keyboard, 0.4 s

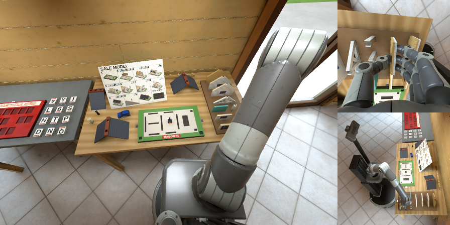R 493 716 485, 0 100 -7, 12 -7 -99, 4, tips 0 -15 175, 30 12 177, 0 12 178, -30 12 177. Base. Head 1 57. Camera 811, 0 83 55, 100 0 0

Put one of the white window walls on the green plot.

> a66 r58 w7 i1 q24 j1 x4
